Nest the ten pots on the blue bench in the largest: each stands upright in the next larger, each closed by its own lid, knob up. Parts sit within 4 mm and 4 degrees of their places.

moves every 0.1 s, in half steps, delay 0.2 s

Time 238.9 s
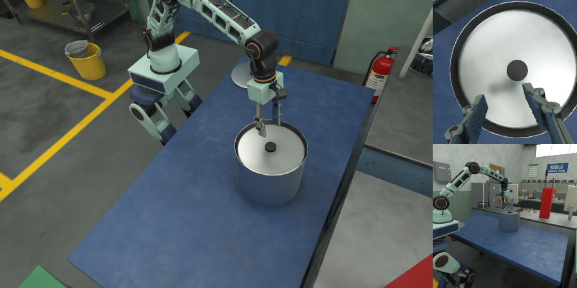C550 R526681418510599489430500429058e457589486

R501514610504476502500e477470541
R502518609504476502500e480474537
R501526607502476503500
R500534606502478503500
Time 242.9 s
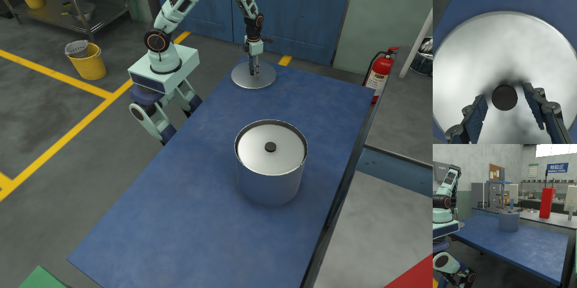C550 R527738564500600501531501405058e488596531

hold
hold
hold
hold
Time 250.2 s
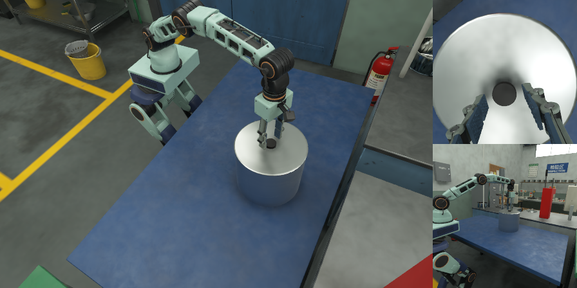C550 R526681402500600499421500438067e468610469

R457450554
R464466546
R476478530
R489492513
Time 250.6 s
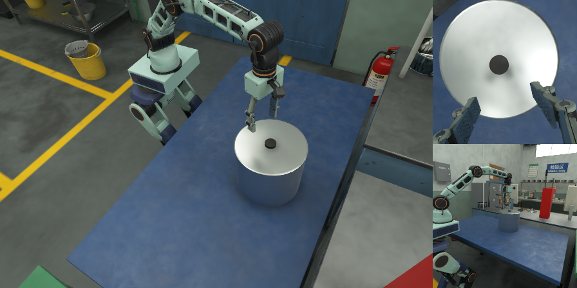C550 R519669411500600499421500438080e461597477

hold
hold
hold
hold
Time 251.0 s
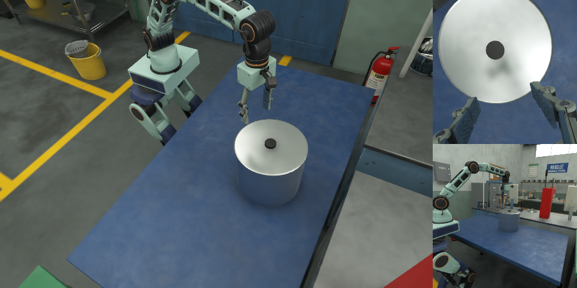C550 R516667415500600499421500438080e458592481

hold
hold
hold
hold
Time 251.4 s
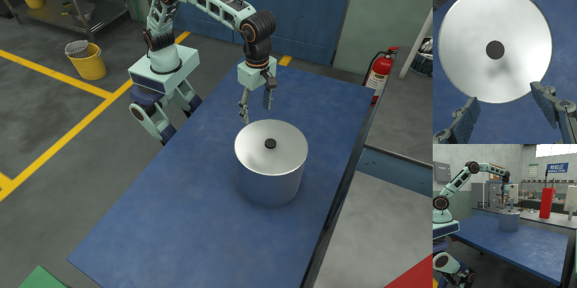C550 R516667415500600499421500438080e458593481

hold
hold
hold
hold
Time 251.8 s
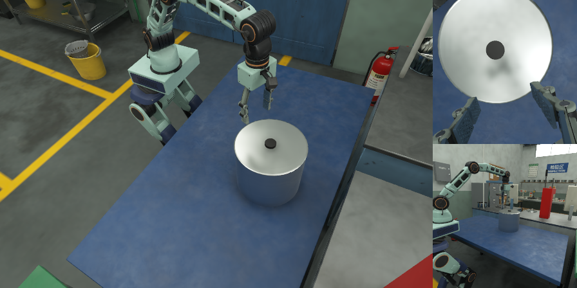C550 R516667415500600499421500438080e458593481

done
